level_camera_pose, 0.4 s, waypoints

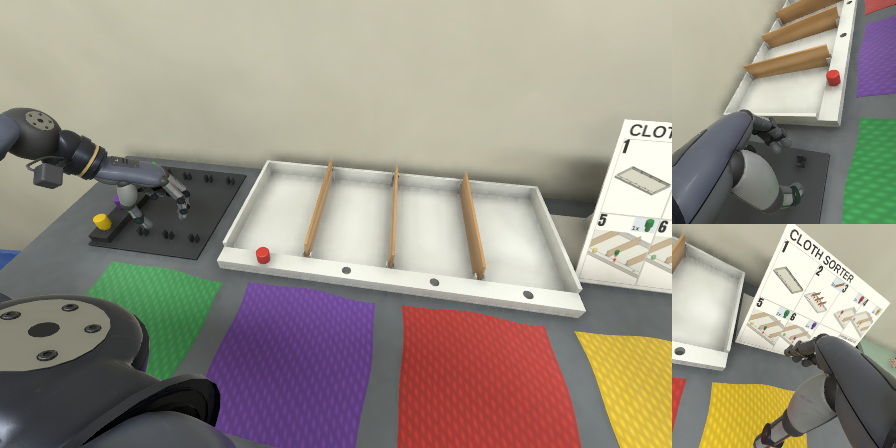R 461 330 194, 0 100 0, 53 0 85, 96, tips 15 -12 123, 21 106 124, 4 106 125, -13 107 122, -28 104 102. L -332 428 433, 7 99 -9, -87 2 -49, 45, tips 15 -17 124, 24 -77 125, 6 -77 125, -10 -41 66, -21 -40 59. Base. Head 32 46. Camera 519, 0 72 70, 100 0 0
R615583299500600500553500585096t500500500i500500500m500500500r500500500l500500500 L417607358507599491413502451045t500500500i500500500m500500500r500500500l500500500 B500500500 E500500

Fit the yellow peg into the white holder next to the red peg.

L378608368501600499428500431045i500501500 E499500
